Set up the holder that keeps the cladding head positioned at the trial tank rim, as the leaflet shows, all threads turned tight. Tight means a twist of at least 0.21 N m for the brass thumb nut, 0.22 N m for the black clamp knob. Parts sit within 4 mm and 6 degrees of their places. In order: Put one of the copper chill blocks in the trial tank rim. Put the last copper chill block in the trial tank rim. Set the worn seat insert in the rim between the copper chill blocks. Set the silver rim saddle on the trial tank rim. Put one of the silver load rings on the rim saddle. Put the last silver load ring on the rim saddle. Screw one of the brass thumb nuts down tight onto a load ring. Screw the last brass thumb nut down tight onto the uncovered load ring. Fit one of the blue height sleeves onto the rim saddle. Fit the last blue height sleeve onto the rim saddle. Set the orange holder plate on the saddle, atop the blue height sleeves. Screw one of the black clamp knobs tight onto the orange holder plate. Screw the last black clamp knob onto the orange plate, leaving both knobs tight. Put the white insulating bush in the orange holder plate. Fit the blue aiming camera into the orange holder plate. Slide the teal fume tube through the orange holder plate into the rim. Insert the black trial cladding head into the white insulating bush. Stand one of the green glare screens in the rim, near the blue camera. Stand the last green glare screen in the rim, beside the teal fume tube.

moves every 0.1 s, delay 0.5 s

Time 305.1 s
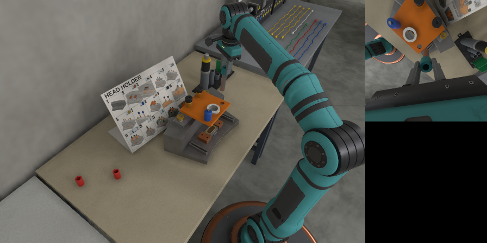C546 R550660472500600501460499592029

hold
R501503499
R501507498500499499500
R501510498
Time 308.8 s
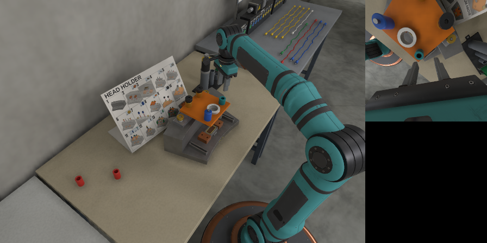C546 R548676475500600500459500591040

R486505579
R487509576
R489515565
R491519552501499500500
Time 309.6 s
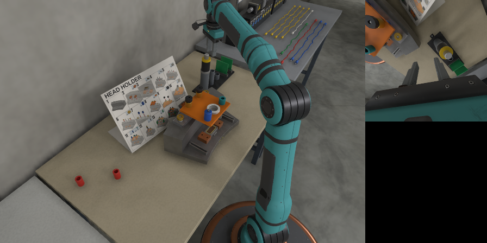C546 R539668527500600499459501591040

hold
hold
hold
R500504499500500501500
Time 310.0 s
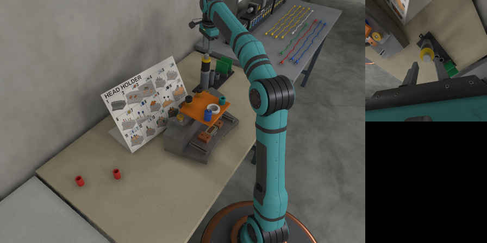C546 R536674541501600500458500591040

R500511499
R500517499
R500520499
R500518499
R500513499
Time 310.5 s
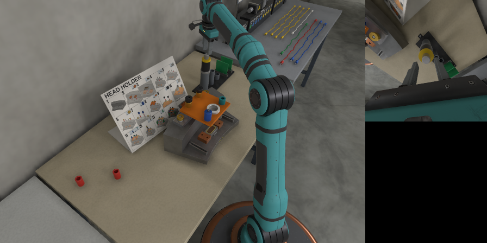C546 R536676541500600500458500591040

hold
R500502499500500500460
hold
hold
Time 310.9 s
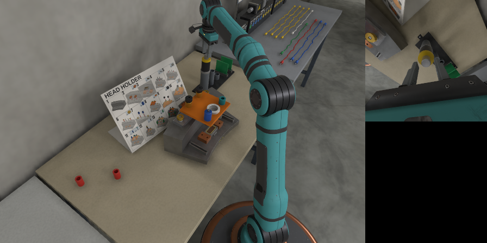C546 R536681541500600500458500591040

hold
R500498499
R500492499
R500485499
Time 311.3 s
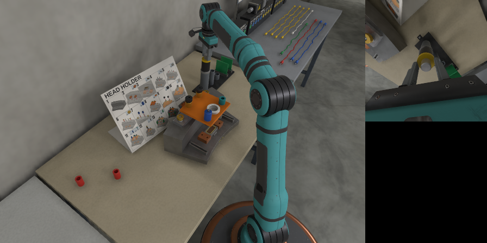C546 R536685541500600500458500591040

R500472499
R501460498
R501451498
R500450499
R500450499
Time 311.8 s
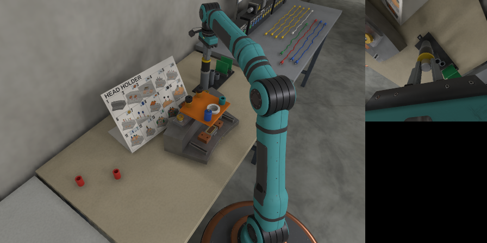C546 R536685542500600499458500591024

R500453499
R500454500
R500454499
R501452495
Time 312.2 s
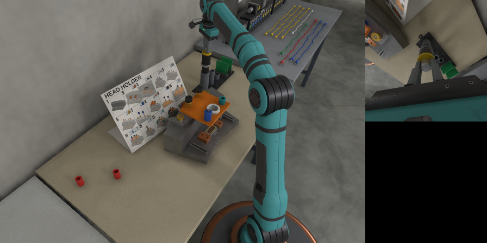C546 R536672541500600499458501591024

R501453489
R501454472
R501457454
R502463437
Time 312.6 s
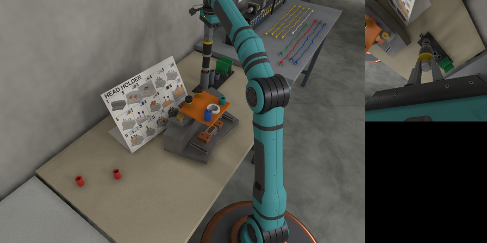C546 R536657542500600499458501591024

R502470428
R503478424500501500500
R503483423
R503486422
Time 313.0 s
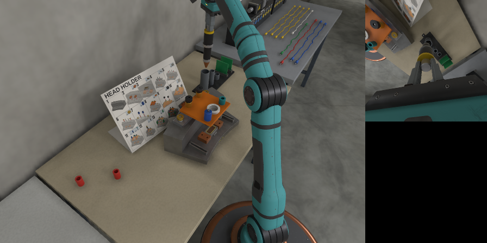C546 R537642537500600499458501591024

R503488422
R503490421
R503492421
R503495423
